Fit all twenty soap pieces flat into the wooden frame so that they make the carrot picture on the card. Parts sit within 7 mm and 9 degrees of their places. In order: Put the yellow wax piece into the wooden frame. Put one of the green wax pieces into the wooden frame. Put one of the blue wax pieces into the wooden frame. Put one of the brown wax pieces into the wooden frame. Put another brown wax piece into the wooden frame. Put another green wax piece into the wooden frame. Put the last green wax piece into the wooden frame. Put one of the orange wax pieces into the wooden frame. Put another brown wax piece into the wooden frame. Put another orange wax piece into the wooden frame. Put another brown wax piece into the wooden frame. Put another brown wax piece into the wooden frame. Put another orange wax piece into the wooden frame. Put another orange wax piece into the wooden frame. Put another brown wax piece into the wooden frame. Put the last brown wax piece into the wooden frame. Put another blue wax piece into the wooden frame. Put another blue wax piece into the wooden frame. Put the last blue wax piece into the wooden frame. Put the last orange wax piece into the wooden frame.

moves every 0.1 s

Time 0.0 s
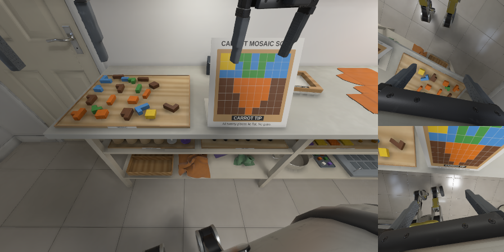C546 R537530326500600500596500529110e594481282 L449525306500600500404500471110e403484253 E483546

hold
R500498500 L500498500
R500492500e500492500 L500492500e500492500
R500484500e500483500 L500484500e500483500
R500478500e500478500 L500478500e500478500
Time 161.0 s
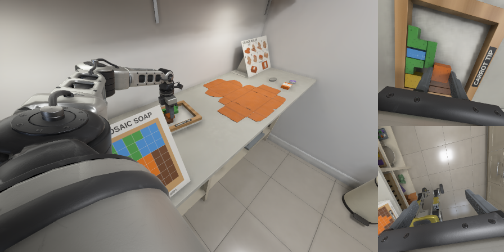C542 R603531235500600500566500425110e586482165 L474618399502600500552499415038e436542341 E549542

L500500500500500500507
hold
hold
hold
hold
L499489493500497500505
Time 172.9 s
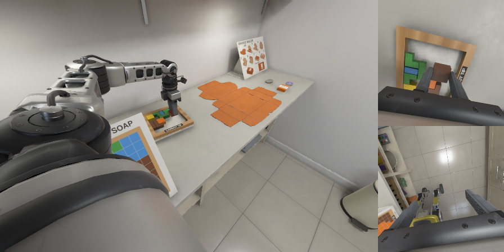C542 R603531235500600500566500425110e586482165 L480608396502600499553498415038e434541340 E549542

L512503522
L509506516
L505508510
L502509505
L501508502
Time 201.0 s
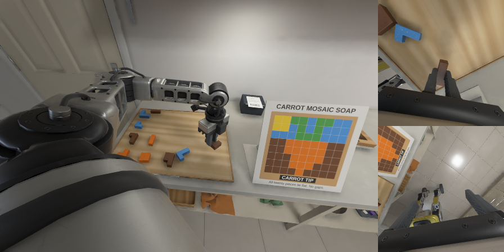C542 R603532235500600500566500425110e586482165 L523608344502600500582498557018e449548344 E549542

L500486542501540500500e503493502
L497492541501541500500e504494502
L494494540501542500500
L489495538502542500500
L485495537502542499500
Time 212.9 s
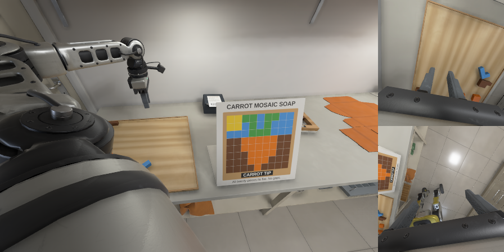C542 R603532235500600500566500425110e586482165 L452585376502600500515500401030e406526318 E549542

L445515492e482490472
L445523496e487495478
L446526503e493499488
L447527509
L449526516
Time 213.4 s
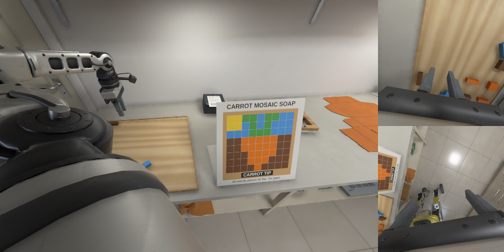C542 R603532235500600500566500425110e586482165 L422597375503600500515499401030e401523309 E549542

L451526521
L453528525
L457529525
L468528519
L481525512
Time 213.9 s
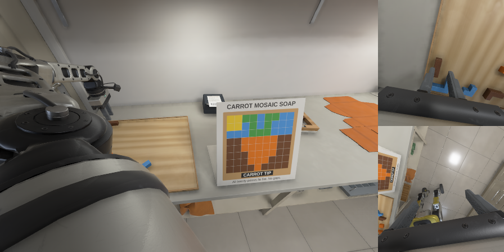C542 R603532235500600500566500425110e586482165 L399612386503600499515499401030e408531320 E549542

L492515506
L498505502
hold
hold
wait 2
L501500500
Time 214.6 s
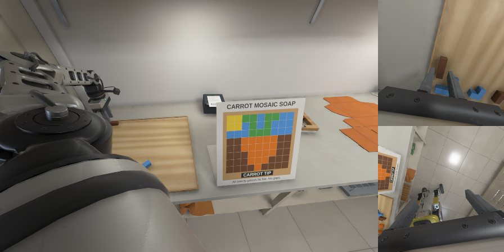C542 R603532235500600500566500425110e586482165 L397616388502600500515500401030e410533323 E549542

L502500501
hold
hold
hold
L500507499500501501500
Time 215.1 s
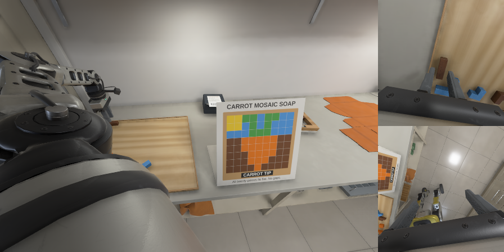C542 R603532235500600500566500425110e586482165 L397616388502600500515500401030e410533323 E549542

L500514498500501502500
L500516498500500502500
L500513500
hold
L500502500
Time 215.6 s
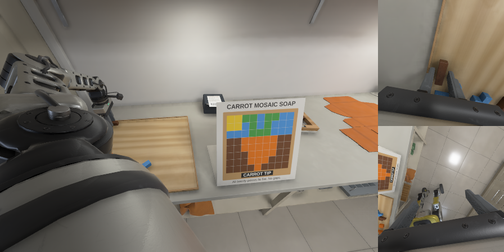C542 R603532235500600500566500425110e586482165 L397622388500600500514500401030e412534325 E549542

hold
hold
L500500500500500500470
hold
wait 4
L501484500
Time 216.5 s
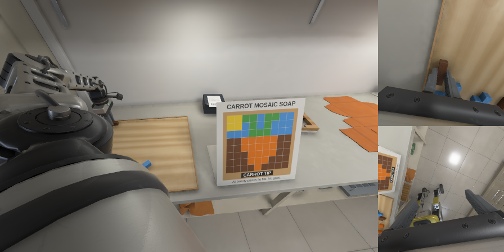C542 R603532235500600500566500425110e586482165 L397622388500600500514500401018e412534325 E549542

L504469501
L519462504
L538464509e494497494
L552476513
L560489514
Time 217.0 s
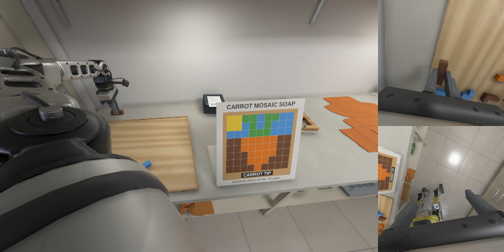C542 R603532235500600500566500425110e586482165 L411606391500600500515500401018e409531322 E549542

L564498510499498500500
L565500506500496500500
L564502501500492500500
L564503495500489499500
L564504491500486499500
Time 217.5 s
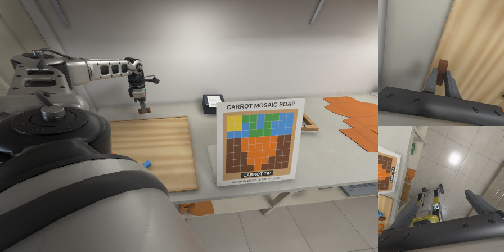C542 R603532235500600500566500425110e586482165 L446606393500600500525500403018e417534329 E549542

L563504488500484500500
L562504485500484500500
L560503484500486499500
L550503485500490499500
L538502489500493500500
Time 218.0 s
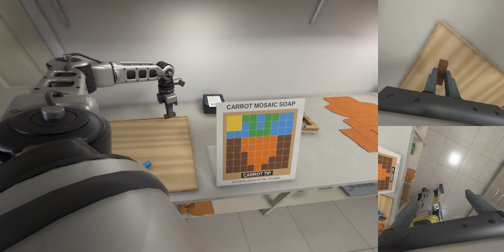C542 R603532235500600500566500425110e586482165 L478607386500600500549500413018e427538337 E549542

L520501494
L506501498
hold
hold
L500500500
hold
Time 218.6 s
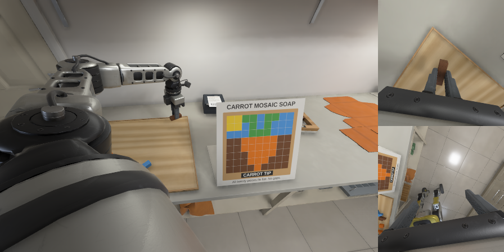C542 R603532235500600500566500425110e586482165 L483608384500600500552500414018e429539338 E549542

B502500497
B508500487
B517500474
R502501500 L502500500 B526499461
B534498449
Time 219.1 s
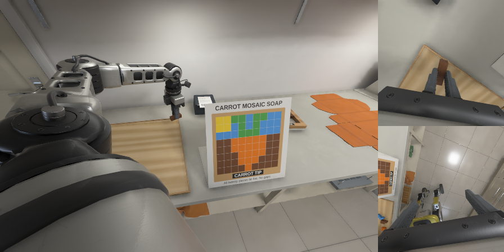C542 R603532235500600500566500425110e586483165 L483608384500600500552500414018e430539338 E549542

L502500500 B539498439
L502500500 B544497432
B547497428
B548497426
R501500499 L501500500 B547497426
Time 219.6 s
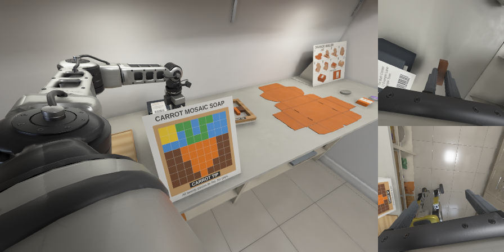C542 R603532235500600500566500425110e586483164 L484608384500600500552500414018e430539338 E549542

B545497429
R500500499 B542497434
B537498442
B531498453
L498499500 B523499465
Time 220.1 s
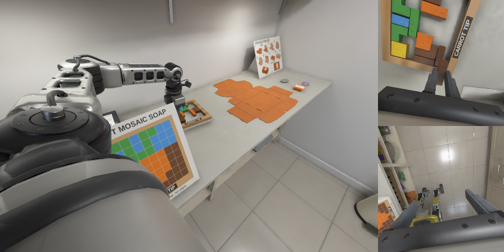C542 R603532235500600500566500425110e586483164 L484608384499600500552500414018e430539338 E549542

B514500478
R498499500 L498499499 B505500490
R498499501 L497500499
hold
hold
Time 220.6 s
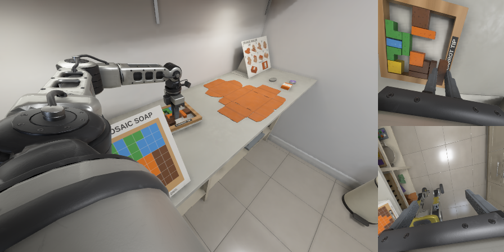C542 R603532235500600500566500425110e586482165 L483608384500600500552500414018e429539338 E549542

hold
hold
hold
L499507500
L497514500
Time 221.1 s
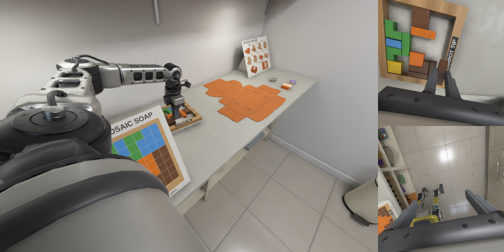C542 R603532235500600500566500425110e586482165 L483609384500600500552500414018e429539338 E549542

L497514500
L498510500500499500500
L499505500
hold
L500500500
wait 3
L499500499
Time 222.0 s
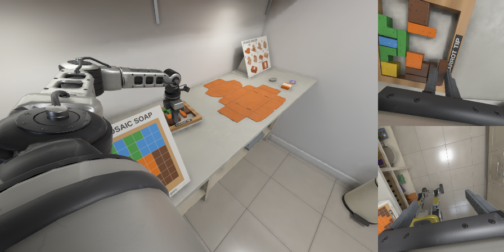C542 R603532235500600500566500425110e586482165 L482614384500600500552500415018e430540338 E549542

hold
hold
hold
L500501500
L500502501
L501503501
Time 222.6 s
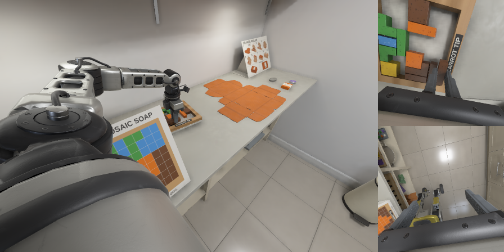C542 R603532235500600500566500425110e586482165 L482614384500600500552500415018e430540338 E549542

L501503501
L500503500
L500503500
L500504500
L500505500
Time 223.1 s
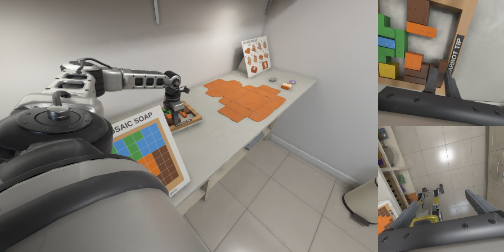C542 R603532235500600500566500425110e586482165 L482616384500600500552500415018e430541338 E549542

L500506499
L499506499
L499504500
hold
hold
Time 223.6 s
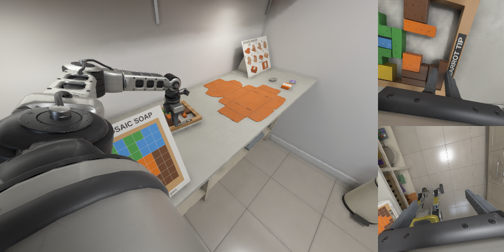C542 R603532235500600500566500425110e586482165 L482618384500600500552500415018e430541338 E549542

hold
L500500500500499500510
L500500500500499500507
L500500500500500500500
hold
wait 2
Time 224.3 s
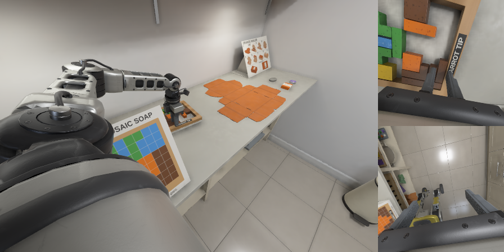C542 R603532235500600500566500425110e586482165 L482618384500600500553500415025e430541338 E549542

L500491500500504500525
L500481500500510500500
L500478500500520500500
L500479500500529500500
L500480500500534500500
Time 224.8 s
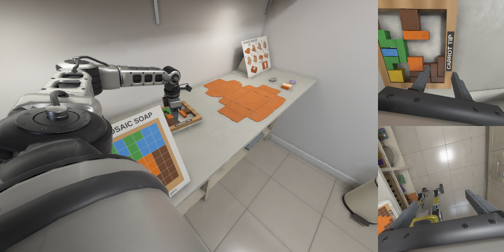C542 R603532235500600500566500425110e586482165 L482610384500600500527500404050e429540338 E549542

L500481500500534500500
L500483500500528500500
L500486500500520500500
L500492500500511500500
hold
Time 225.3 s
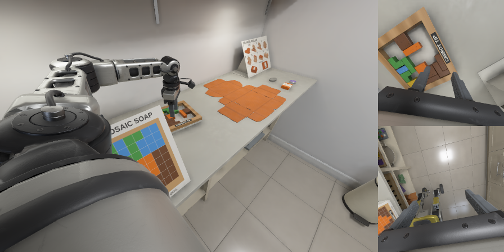C542 R603532235500600500566500425110e586482165 L482602384500600501482501402050e427538337 E549542

hold
hold
B496500505
B491500514
B485500524
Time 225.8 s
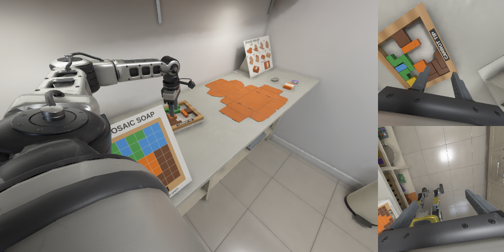C542 R603532235500600500566500425110e586482165 L481602384500600500482500402050e427538337 E549542

B479499533
L498500500 B472499542
R499500500 B467499550
L498499499 B463498558
R499499501 B459497564
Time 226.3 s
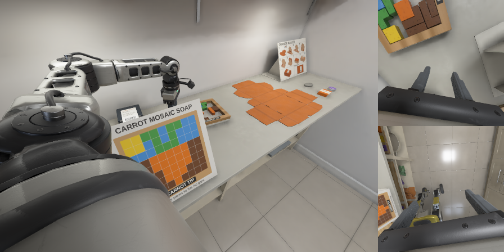C542 R603532235500600500566500425110e586482165 L481602384500600500482500402050e427538337 E549542

B455497570
B452497574
L499500500 B450497577
R500500500 B449496579
B448496581
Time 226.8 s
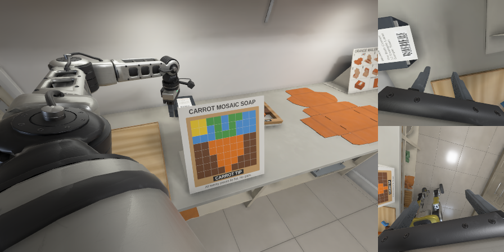C542 R603532235500600500566500425110e586482165 L481602384500600500482500402050e427538336 E549542

B448496581
B449496579
B451496576
B454497573
B457497568
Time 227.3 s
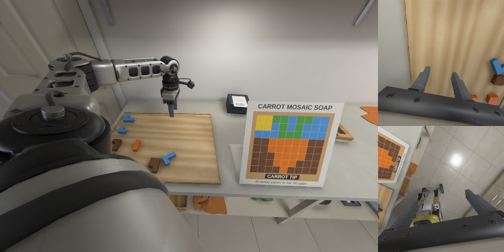C542 R603532236500600500566500425110e586482166 L481602384500600500482500402050e427538337 E549542

B460498561
B465498554
R501501499 B470499547
L502500500 B475499539
B481500529
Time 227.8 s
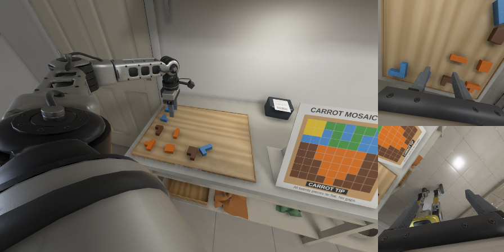C542 R603532235500600500566500425110e586482165 L481602384500600500482500402050e427538337 E549542

B488500520
R501500500 B494500510
L502500501
R501500499
L501500500
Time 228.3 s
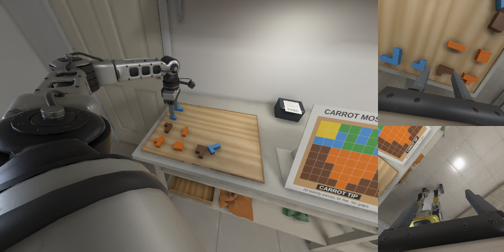C542 R603532235500600500566500425110e586482165 L482602384500600500482500402050e427538337 E549542

hold
hold
hold
L502503487
L505507473
L507511459
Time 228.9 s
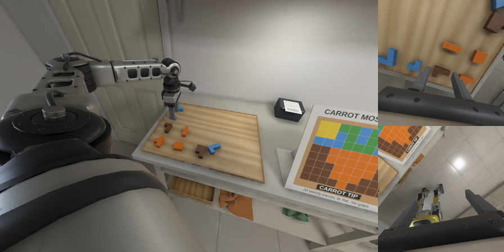C542 R603532235500600500566500425110e586482165 L482603380500600500482500402050e425538336 E549542

L509513450500501500500
L510516445
L510517447
L507518459
L505517473
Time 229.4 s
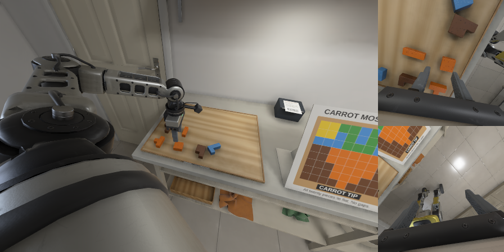C542 R603532235500600500566500425110e586482165 L487612352500600501481501402050e421537333 E549542

L503511487
L501504496
hold
hold
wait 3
L500500501
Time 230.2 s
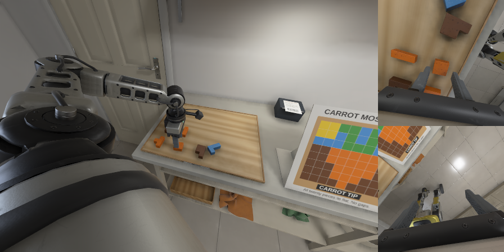C542 R603532235500600500566500425110e586482165 L488615348500600500481500402050e421537333 E549542

hold
L501500501
hold
hold
L499508500500501500500
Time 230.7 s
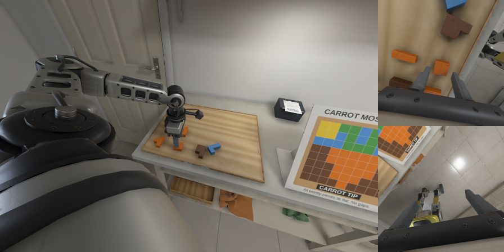C542 R603532235500600500566500425110e586482165 L488615349500600500481500402050e421537333 E549542

L499516500
L499518500
L500515500
L500509500
hold
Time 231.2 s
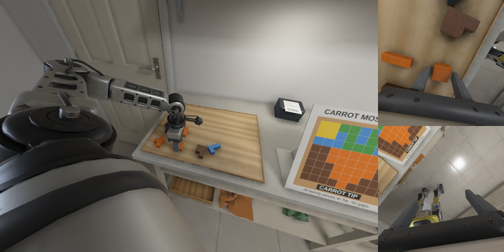C542 R603532235500600500566500425110e586482165 L488622349500600500480500402050e423539334 E549542

hold
hold
hold
L500500500500500500460
L500500500500500500460
L500500500500500500460
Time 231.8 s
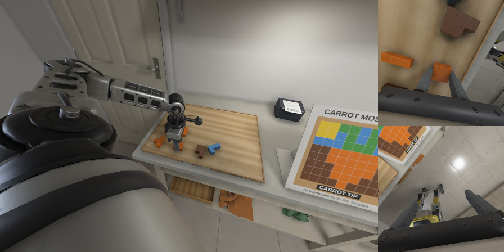C542 R603532235500600500566500425110e586482165 L488622349500600500481500402038e423539334 E549542

L500500500500500500490
L500500500500500500490
L500500500500500500490
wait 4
L500486500
L498473503500497500500
L488468514500488500500
L477472525500479500500
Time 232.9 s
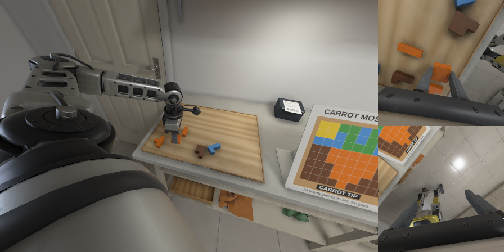C542 R603532235500600500566500425110e586482165 L486613351500600501488501401038e420536332 E549542

L470481533500472499500
L467491537500469500500
L466497539500469500500
L466500538500471500500
L471500532500478500500
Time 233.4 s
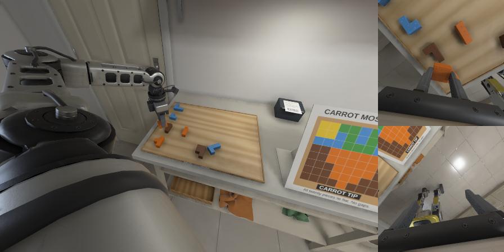C542 R603532235500600500566500425110e586482165 L467608373500600500546500411038e414532327 E549542

L478500524501486500500
L488500514501493501500
hold
hold
hold
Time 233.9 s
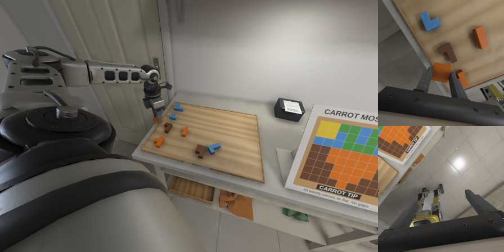C542 R603532235500600500566500425110e586482165 L463608378500600501554501416038e415532328 E549542

hold
hold
B504500495
B510500486
B516500476
R502501500 B522499467
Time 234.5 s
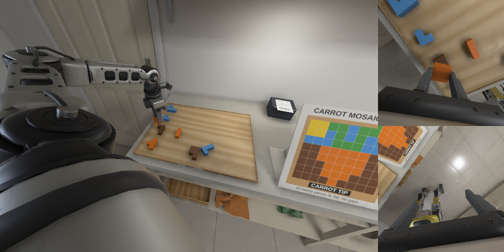C542 R603532235500600500566500425110e586482165 L463608378500600501554501416038e412532326 E549542

L501500500 B529499458
L502500500 B534498449
B539498441
B543497435
B547497430
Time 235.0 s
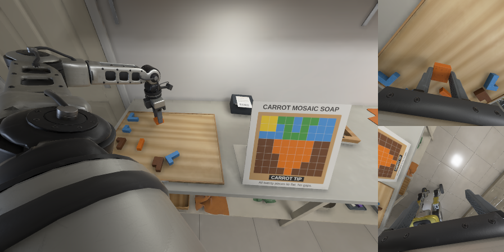C542 R603532235500600500566500425110e586483165 L463608378500600500554500416038e410532324 E549542

L501500500 B550497426
R501500499 B552497422
B553496420
B554496419
B554496420
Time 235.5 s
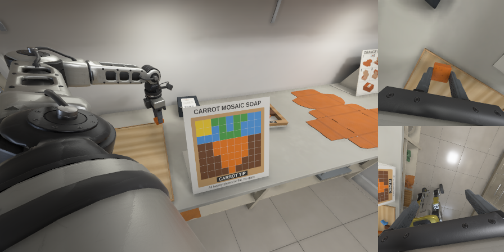C542 R603532235500600500566500425110e586483164 L463608378500600500554500416038e415532328 E549542

B553496422
B550496424
L500499500 B547496428
B544497434
R499500500 B540498440
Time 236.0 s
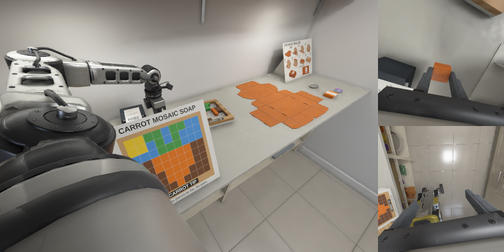C542 R603532235500600500566500425110e586483164 L463608378500600500554501416038e415532328 E549542

B535499447
L499499499 B530499455
B524499464
L499500499 B518499473
B511500483
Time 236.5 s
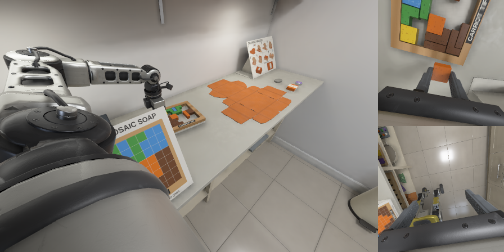C542 R603532235500600500566500425110e586483165 L463608378499600500554501416038e413532327 E549542

R499499501 L497500499500500499500 B505500493
hold
R499500500
hold
hold
hold
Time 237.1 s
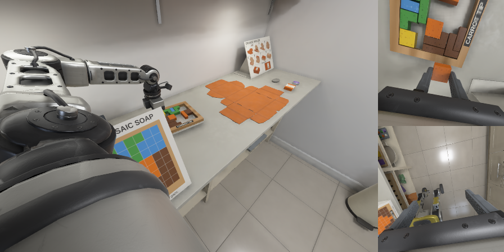C542 R603532235500600500566500425110e586482165 L462608377500600500554500416038e414532327 E549542

hold
L510500511
L520500523
L528500531500501500500
L530500533
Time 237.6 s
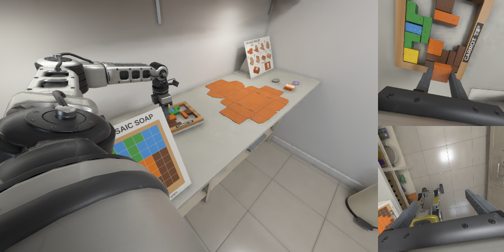C542 R603532235500600500566500425110e586482165 L472608388501600500553500415038e422537333 E549542

L528500531501501500500
L525501528501501500500
L522503524
L518504521500501500500
L513506515
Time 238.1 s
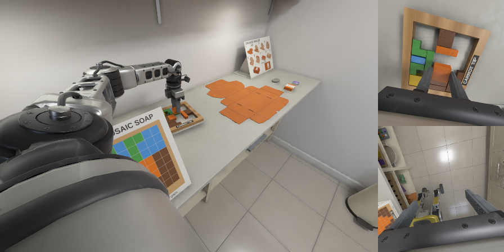C542 R603532235500600500566500425110e586482165 L483609401501600500552499414038e440545342 E549542

L509508510
L504509505
L501509502
L500506500
hold
